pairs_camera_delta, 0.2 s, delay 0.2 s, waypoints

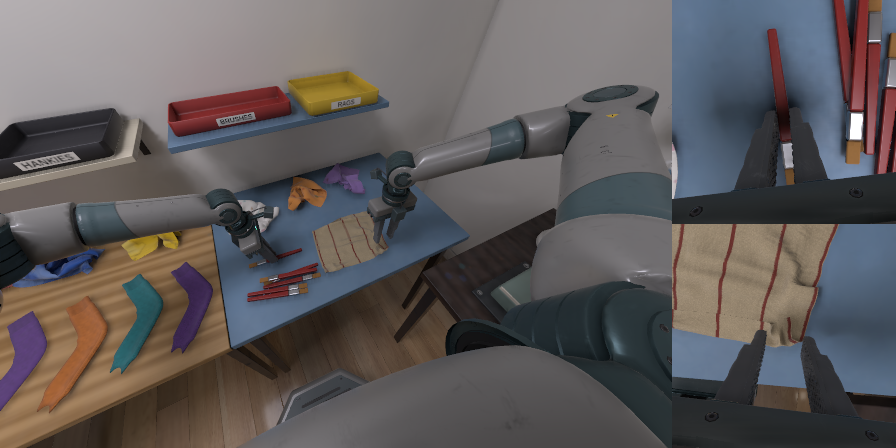R 154 40 730, -1 65 76, 92 -29 26, 39. L -208 107 735, 22 56 80, 38 70 -60, 13. Base. Head -23 49. Camera 650, 0 -65 -76

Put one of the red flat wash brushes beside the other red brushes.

R: position x=+1 y=+5 z=+0 rotation rx=+0.2 ry=+0.5 rz=-0.5 grip=+2 | L: position x=+0 y=+2 z=+3 grip=-4
